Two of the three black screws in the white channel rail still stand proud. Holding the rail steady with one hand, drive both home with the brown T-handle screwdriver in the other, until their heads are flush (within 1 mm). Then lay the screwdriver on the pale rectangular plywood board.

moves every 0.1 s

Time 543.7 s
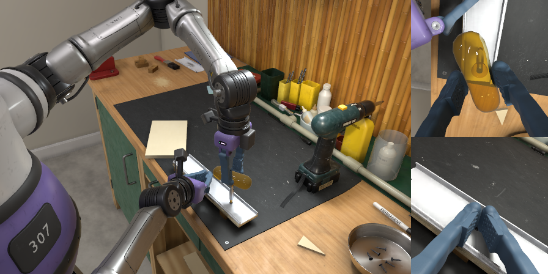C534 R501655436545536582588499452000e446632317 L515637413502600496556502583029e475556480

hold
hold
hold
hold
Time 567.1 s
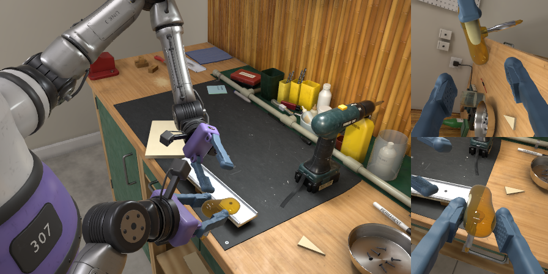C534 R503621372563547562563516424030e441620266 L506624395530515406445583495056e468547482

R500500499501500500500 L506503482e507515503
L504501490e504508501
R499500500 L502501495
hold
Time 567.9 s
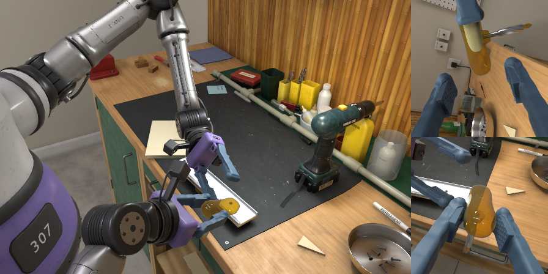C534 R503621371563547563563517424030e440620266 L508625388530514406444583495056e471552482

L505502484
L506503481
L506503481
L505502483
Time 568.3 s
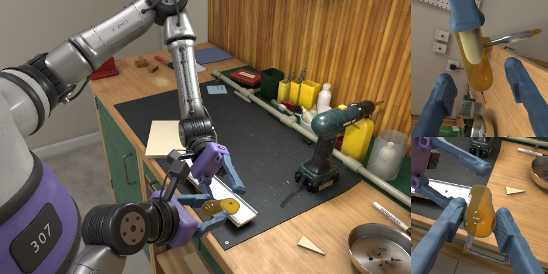C534 R503621371563547563563517424030e440620266 L511626380530515406444583495056e476554477

L504501489
L502501494
hold
L500500499
hold
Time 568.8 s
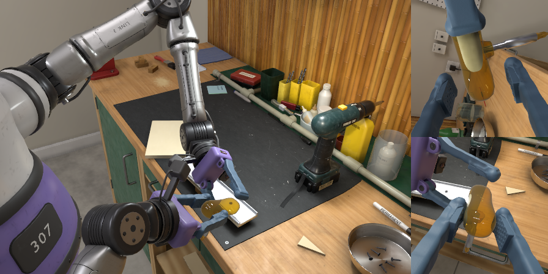C534 R503621371562546563563517424030e440620266 L511627377530515406444583495056e478555475

hold
L500500500500500500460
L500500500500500500460
L500500500500500500460
L500500500500500500460
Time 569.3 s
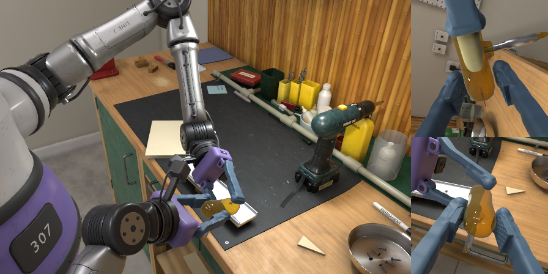C534 R503621371562546563563517425030e440620266 L511627377531515406444583495028e479555475

L500500500500500500469
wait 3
R500499500500501500525
hold
hold
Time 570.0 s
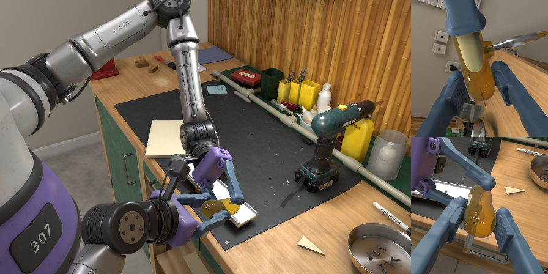C534 R503621371563547562563517424031e440620266 L511627377530515406444583495028e479555475

R500500500
hold
hold
R498499498
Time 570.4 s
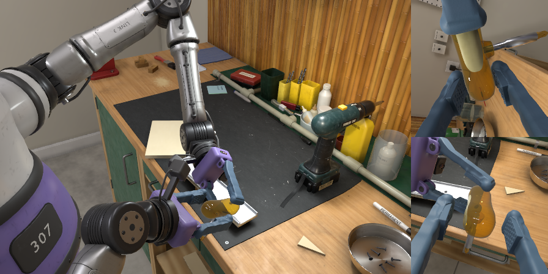C534 R503620371563546562563517424055e440620266 L511627377530515406444583495028e479555475

R494495494
R487491485
R480486476
R478486469e480489469 L498499504
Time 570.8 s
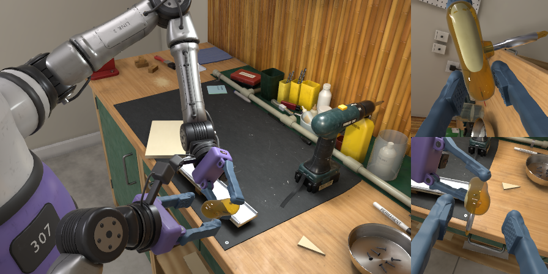C534 R498617365563546562563517424055e437619260 L511627377530515406444583495028e479555475

R480489465e475487466 L496499511
R485494467 L492500521e489496514
R490498475 L488500533e481495522
R495500485 L484499542e473494528
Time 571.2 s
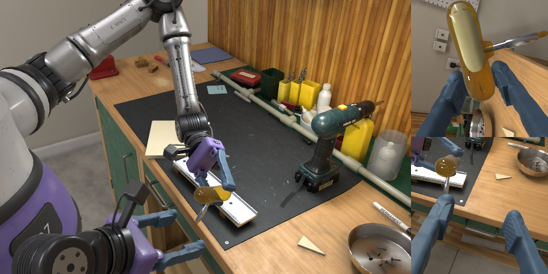C534 R490614351563546562563517424055e426614248 L507627389531515406444583495028e473553481

L482499548e469491528
L482499549e470488522
L482500549e474485514
L481500549e479483506
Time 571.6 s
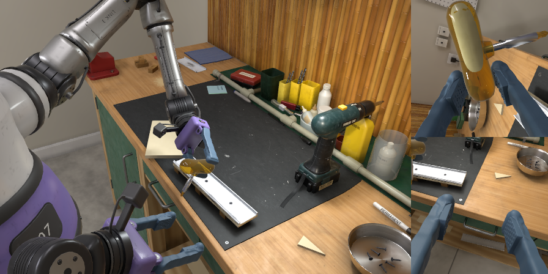C534 R490614350563546562563517424055e425614246 L499626411531515406444583495028e460548491

L481500549e483483502
L482500550e486484500
L482500550e490488499
L482499550e492491499
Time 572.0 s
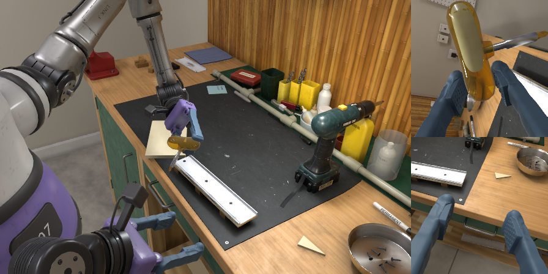C534 R490614350563546562563517424055e425614246 L491626433531515406444583495028e454541491

L481499549e493495500
L481499549e494498502
L482500550e496502504
L483500547501500498500
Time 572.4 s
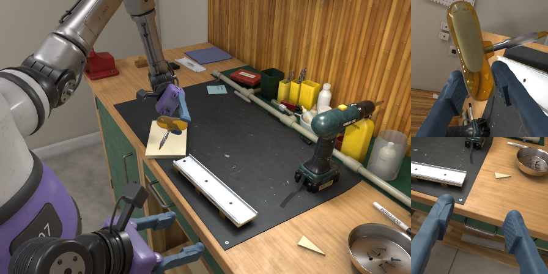C534 R490614350563546562563517424055e425614246 L483626455531515406444583495028e451540492

L485500541504501495500
L489500532507503489500
L492500521511504482500
L495501514515505478500
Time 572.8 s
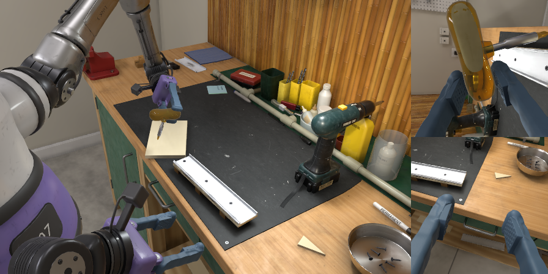C534 R490614350563546562563517424055e425614246 L478626467530521407463592509028e448540494

L497501511517505476500
L497501509517505475500
L497500509517506476500
L497500509517507476500e490490497
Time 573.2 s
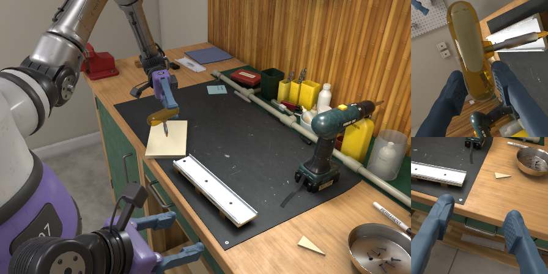C534 R490614350563546562563517424055e425614246 L477626471533533411500594535028e442535493

L497501509517508476500
L497501509517509477500
L497501509517510478500
L497501509518511478500
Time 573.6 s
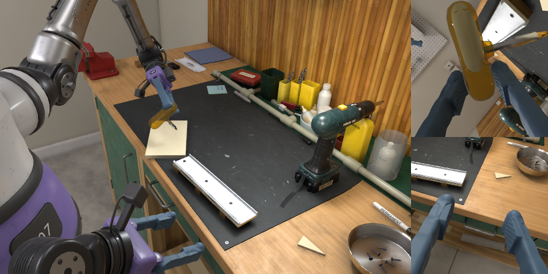C534 R490614350563546562563517424055e425614246 L476627475534544417538575554028e437532493

L497500509518511478500
L497500509517512478500
L497501509517513479500
L497501509518513480500
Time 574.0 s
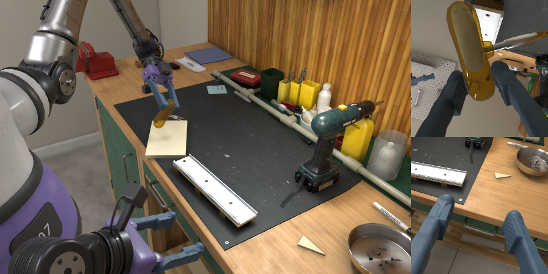C534 R490614350563546562563517424055e425614246 L474627479535554423569541560028e430529492

L497500509518514480500
L497500509518515481500
L497501509518516481500
L497501509518516481500
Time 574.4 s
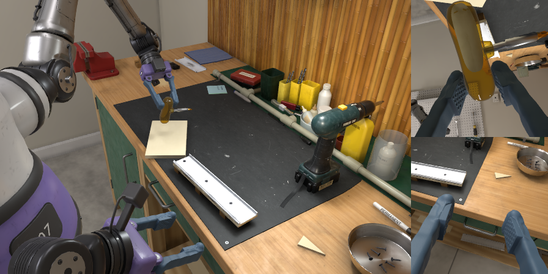C534 R490614350563546562563517424055e425614246 L473628483535563431588502547028e422526491

L496500509518516482500e485495497
L496500509518517483500
L497500509518519484500
L497501510518520485500
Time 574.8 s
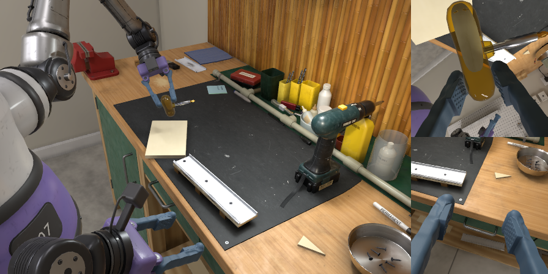C534 R490614350563546562563517424055e425614246 L472628487535572440593469517028e415525491

L497500510518520485500
L497500509518520485500
L497500509518520486500
L497500509518520487500
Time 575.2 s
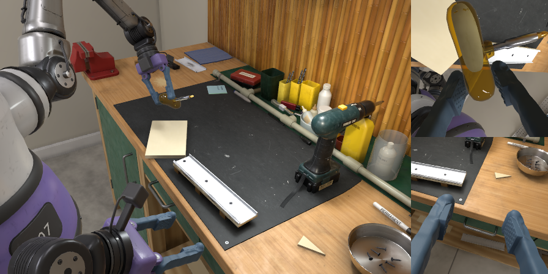C534 R490614350563546562563517424055e425614246 L470628491535579450583449478028e408524490

L496500509517521488500
L496500509517522489500
L497501509518523490500
L497500509518523490500
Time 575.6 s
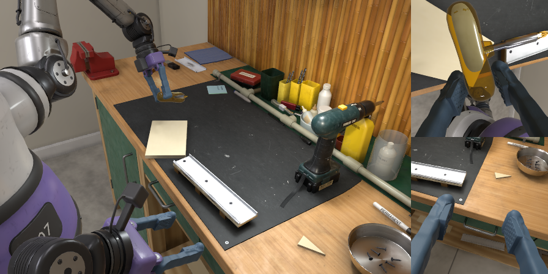C534 R490614350563546562563517424055e425614246 L469629495533585460559448439028e402524489

L497500510517523490500e481507501
L497500510517523491500e473514506
L496500509517523492500e472516507
L496500509517524494500e477514506
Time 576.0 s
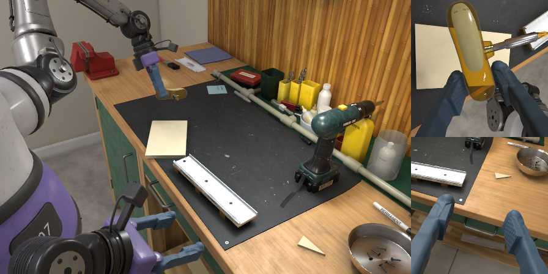C534 R490614350563546562563517424055e425614246 L467629499533590471526462411028e392529491

L497500510517525495500e483513505
L497500510517525496500e486512504
L496500509516525496500e485513504
L497503508515524496500e488512504
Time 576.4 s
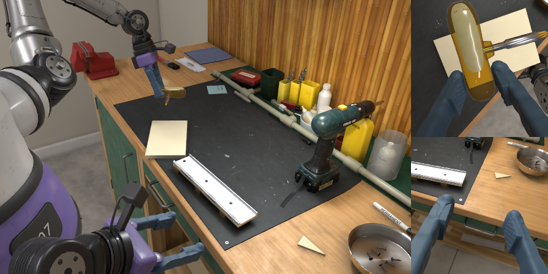C534 R490614350563546562563517424055e425614246 L466629504530594482487486402028e384535493

L498509508514521497500e495509504
L498518506511516498500e502506505
L499528503506509498500
L499530501503504499500
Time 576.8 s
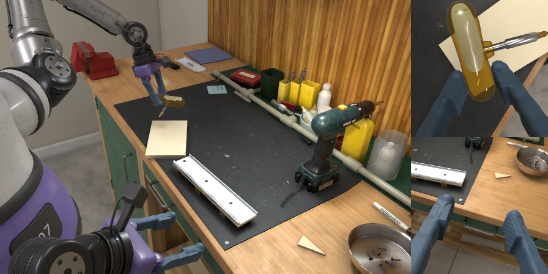C534 R490614350563546562563517424055e425614246 L465638506530595489467499406028e385539496

L499524501
L500514500
R500500499 L500505500
hold
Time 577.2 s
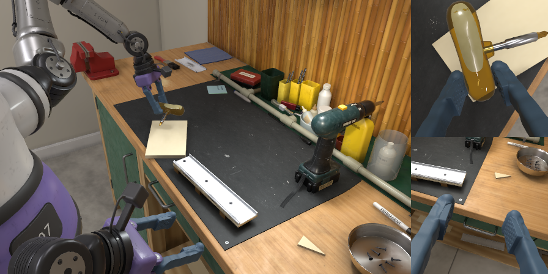C534 R490614350563546562563517424055e425614246 L465644506530595489466500406028e388540499

hold
hold
L500507500
L500515501499501499500
L501523501
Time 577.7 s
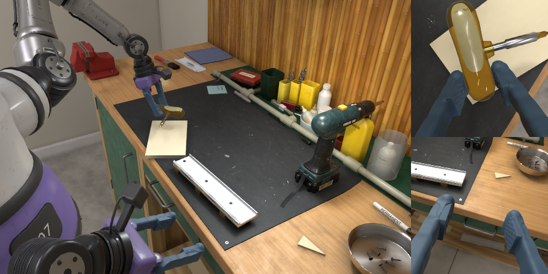C534 R490614350563546562563517424055e425614246 L465647506530595489466500406028e390542500

L501527501500501499500
L501525501
L500519500
L499511500
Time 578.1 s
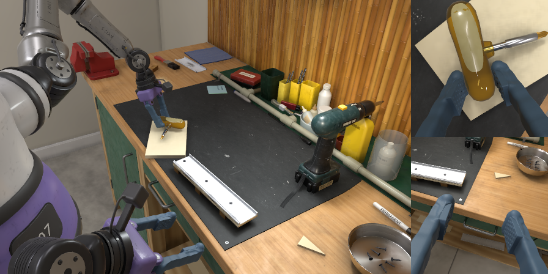C534 R490614350563547562563517424055e425614246 L466658506531594488465500406028e395546505

L500505500
hold
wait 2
L500500500500500500524
hold
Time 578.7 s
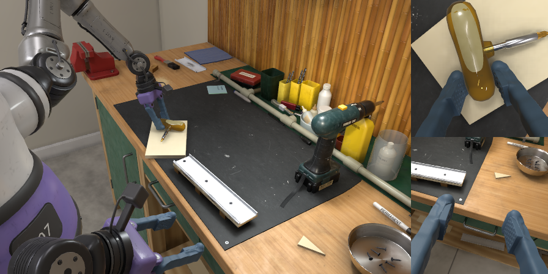C534 R490614350563546562563517424055e425614246 L466659506531594488465500406028e396547505

hold
hold
hold
hold
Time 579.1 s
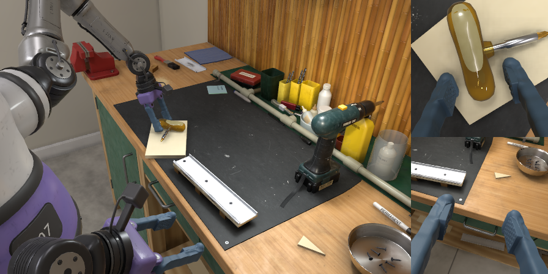C534 R490614350563546562563517424055e425614246 L466659506531594488465500406052e396547505

L500497500
L500491500
L500482499
L501473497500501500500
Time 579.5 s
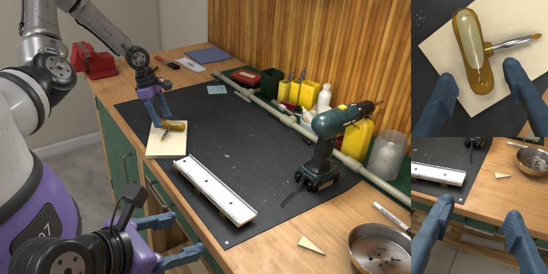C534 R490614350563546562563517424055e425614246 L466653506531594488465500406052e394545503

L505470491500502500500
L509473482500504500500
L514481471500507500500
L520488461499509500500
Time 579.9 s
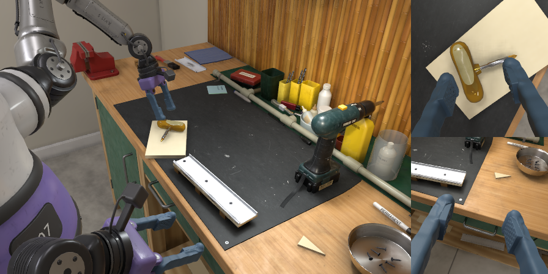C534 R490614350563546562563517424055e425614246 L471643496530594486457500410052e392539499

L523492455499510500500
L524494453500510500500
L523494453500510500500e528498505
L523494453499510499500e528503506
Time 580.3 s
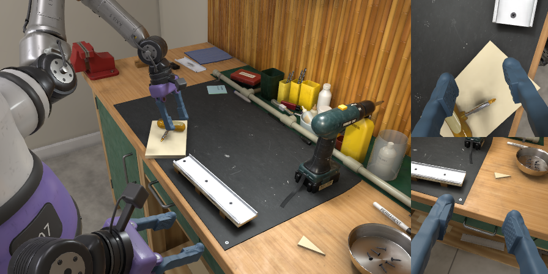C534 R490614350563546562563517424055e425614246 L481640475527595482444500417052e404537500

L524494453499510499500
L523494453499510499500
L523494453499510499500
L524494453499510500500
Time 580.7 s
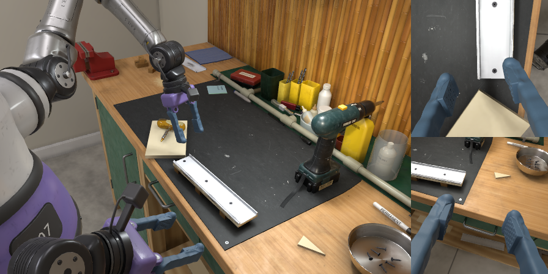C534 R490614350563546562563517424055e425614246 L491637455524594478432500427052e419539502

L524494454499510500500
L524494454499510499500e541520503
L522496456499510499500e542518498
L519500462499509499500
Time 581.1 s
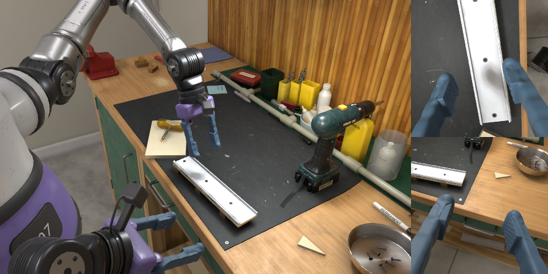C534 R490614350563547562563517424055e425614246 L500635435520594474422500438052e438547503

L514504473499506499500
L508506484499503499500
L504505492499502499500
hold
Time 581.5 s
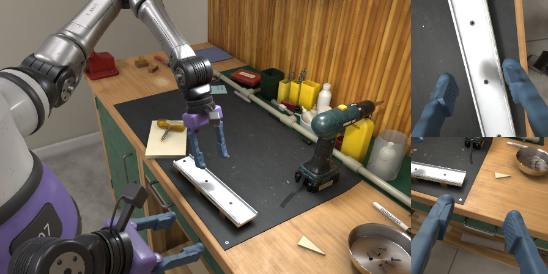C534 R490614350563546562563517424055e425614246 L504637428520594472419500442052e448548499

L501500500500500500500
hold
hold
L500506500500500500526
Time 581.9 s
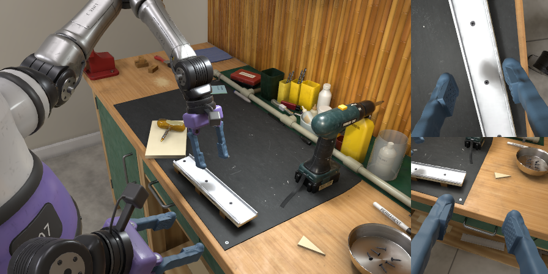C534 R490614350563546562563517424055e425614246 L504638428520594472419500441052e448548499

L500513501500501500500
L500522501
L500529500
L500532500
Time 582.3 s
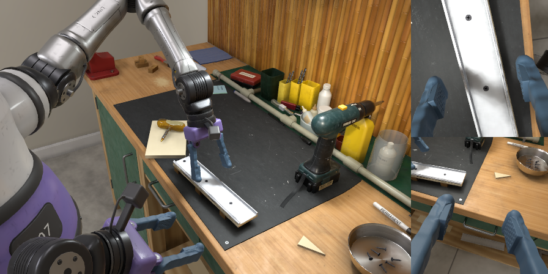C534 R490614350563547562563517424055e425614246 L504648429519594472418500442078e453550497

L500532500500501499500
L500527500
L500519500
L500511500
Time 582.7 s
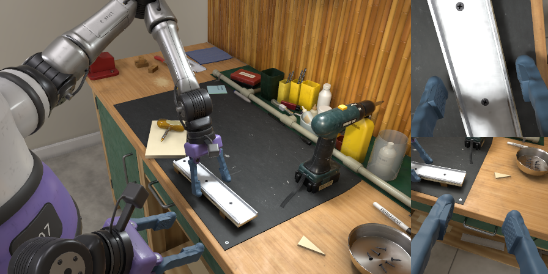C534 R490614350563547562563517424055e425614246 L504659429520594472418500443078e460553494

L500506501
hold
hold
hold
L500500499500500500460
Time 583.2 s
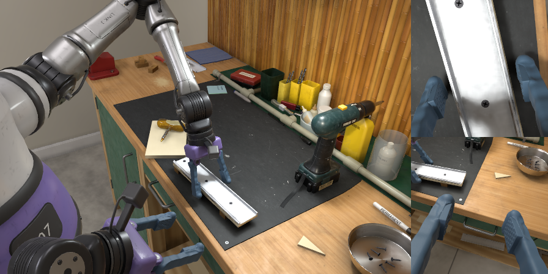C534 R490614350563546562563517424055e425614246 L504660429520594472418500443078e461554494

L500500500500500500460
L500500500500500500460
L500500500500500500460
L500500500500500500490
L500500500500500500490
L500497500500500500490
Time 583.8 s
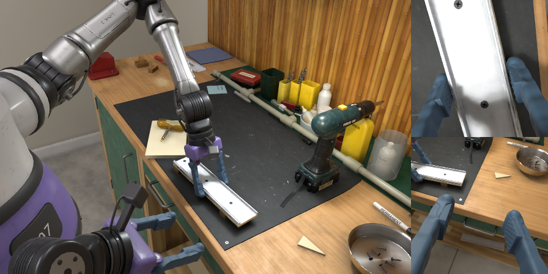C534 R490614350563546562563517424055e425614246 L504660429520594472418500443059e461554494

L499492500
L500485502
L502478505
L505477513500501500500
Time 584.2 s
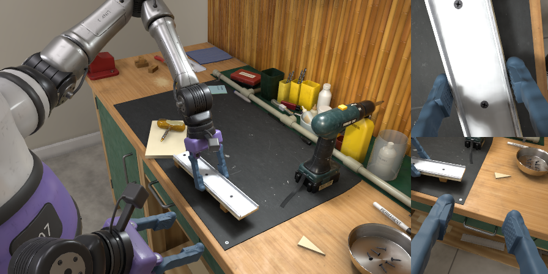C534 R490614350563546562563517424055e425614246 L504654430520594472418500443059e456552497

L508482525500502500500
L511490537500503500500
L514496546500504501500
L515500549500504501500e480515514
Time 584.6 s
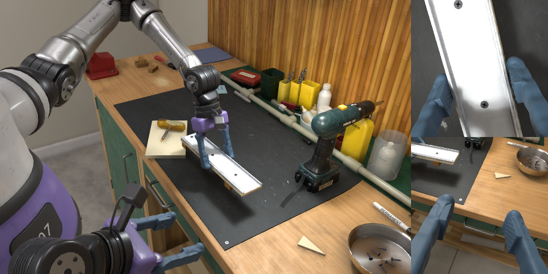C534 R490614350563546562563517424055e425614246 L509648445518594470415500447059e444559506

L515501551501504500500
L516500552501504500500
L516500552501505500500
L515502550501504500500
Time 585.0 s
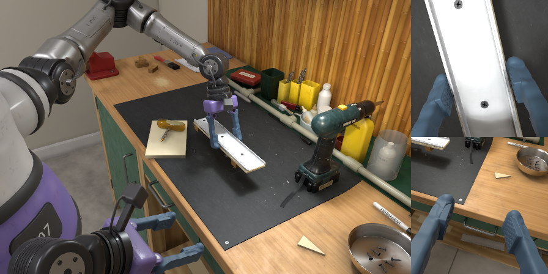C534 R490614350563546562563517424055e425614246 L516649467516594469412499453059e438564510

L513506545501503500500
L510512534501503500500
L506518522
L503520512
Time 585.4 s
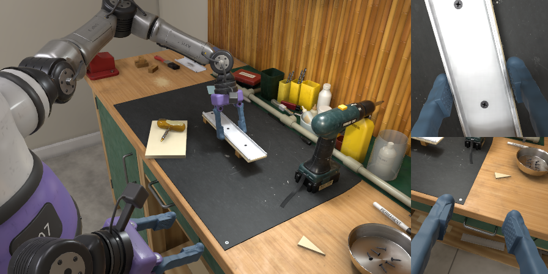C534 R490614350563547562563517424055e425614246 L520654482514594468410499457059e439572511

L501518504
L500513500
L500507500
hold
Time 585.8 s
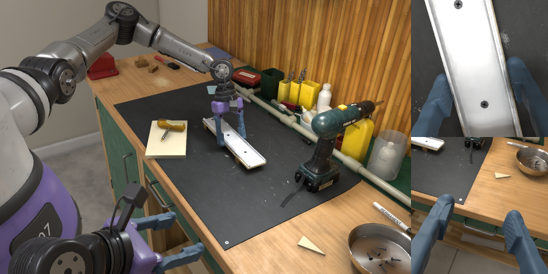C534 R490614350563547562563517424055e425614246 L520660483514594469410500457059e439577512

L500500500
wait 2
L500501500500501500515
hold
L500501500500500500500
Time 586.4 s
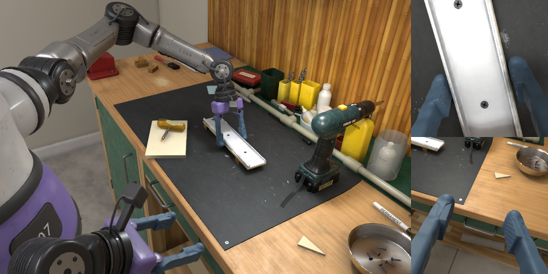C534 R490614350563546562563517424055e425614246 L520660483514594469410500457072e439577512

L500500500
L500496500
L500490500
L499482500
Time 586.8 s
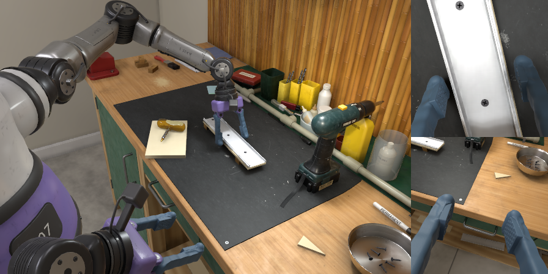C534 R490614350563546562563517424055e425614246 L521659483515594469410500457075e439575512

L497473499
L490469498500503500500
L480471496500506500500
L468478495500508500500
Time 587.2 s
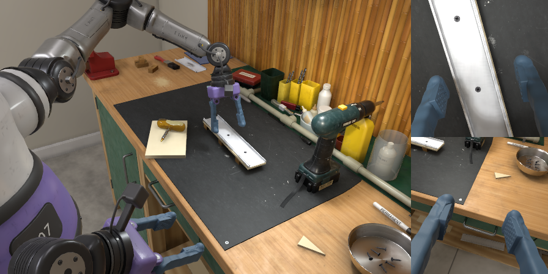C534 R490614350563546562563517424055e425614246 L516646482514594469408500461075e435562510

L457485494500511501500
L451488492500513501500
L449489491499514500500
L448490491499514500500
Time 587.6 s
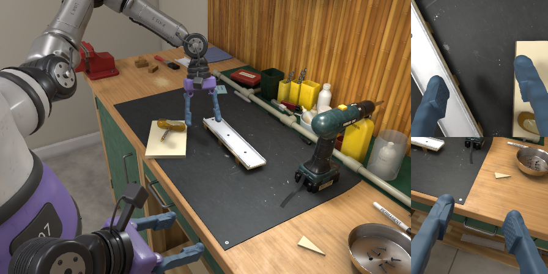C534 R490614350563546562563517424055e425614246 L496640479508594467402501478075e422548507

L448491492500513501500
L452493492500513501500
L459497493500511501500
L470502495500508501500
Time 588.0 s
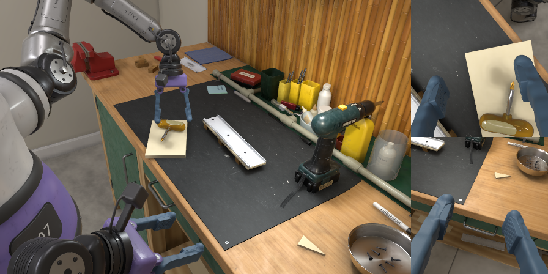C534 R490614350563546562563517424055e425614246 L475637476502594466400501496075e407541503

L482506497500506501500
L491505499
L497503500
hold
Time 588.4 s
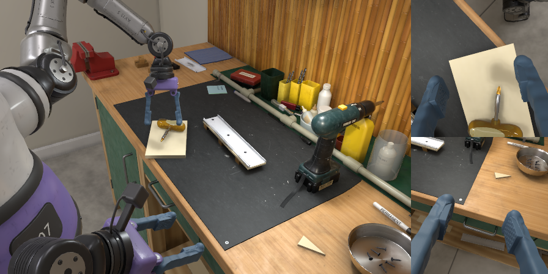C534 R490614350563546562563517424055e425614246 L469639475500594466400501501075e405540503

hold
hold
hold
L500507499500500500496
L500516499
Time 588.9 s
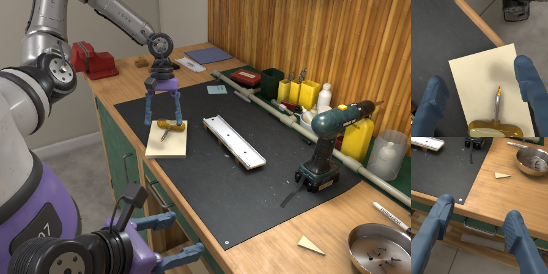C534 R490614350563546562563517424055e425614246 L470640475500594466400500501075e406540503

L500527499
L501534500
L500535499
L500531499500500500500
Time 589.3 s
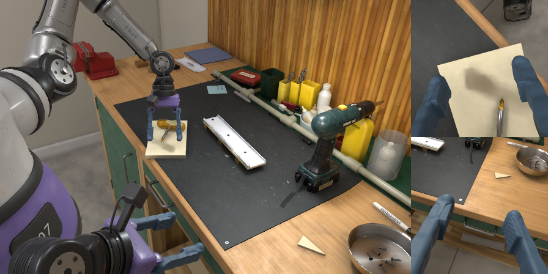C534 R490614350563547562563517424055e425614246 L470653474500594466400500501071e413546507

L500520500
L500511500
hold
L500501500
